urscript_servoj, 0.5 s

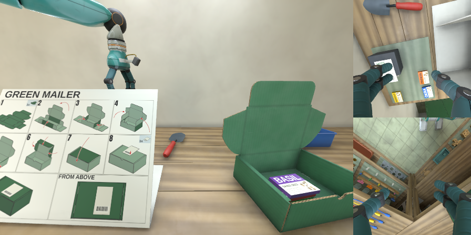R joints 97 94 -89 141 87 -71 -20, 335 -275 170, 17 0 -99, 2 100 0, 84, tips 0 -52 145, 12 49 147, -12 49 147. L joints 85 111 -78 97 105 -87 35, 354 561 242, 0 5 -100, -87 -50 -2, 73, tips 0 45 146, 12 -45 147, -12 -45 146. Torso joints 478. Base. Head 46 16. Camera 173 67 279, 67 69 -27, 72 -70 0
servoj([1.6987, 1.6374, -1.5488, 2.4587, 1.5126, -1.2362, -0.3475]) # right
rq_move(85) # right
set_thumb([0.000, -0.052, 0.145]) # right
set_index([0.012, 0.049, 0.147]) # right
set_middle([-0.012, 0.049, 0.147]) # right
servoj([1.4814, 1.9439, -1.3608, 1.6910, 1.8277, -1.5117, 0.6099]) # left
rq_move(107) # left
set_thumb([0.000, 0.045, 0.146]) # left
set_index([0.012, -0.045, 0.147]) # left
set_middle([-0.012, -0.045, 0.146]) # left
set_torso([0.478])
set_base([0.000, 0.000, 0.0000])
set_head([0.8002, 0.2744])

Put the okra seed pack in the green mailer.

servoj([1.6941, 1.6315, -1.5525, 2.4546, 1.5097, -1.2348, -0.3470]) # right
rq_move(86) # right
set_thumb([0.000, -0.051, 0.145]) # right
set_index([0.012, 0.050, 0.147]) # right
servoj([1.4294, 2.1505, -1.6106, 1.6605, 1.9207, -1.3105, 0.5536]) # left
set_thumb([0.000, 0.046, 0.146]) # left
set_middle([-0.012, -0.045, 0.147]) # left
set_torso([0.479])
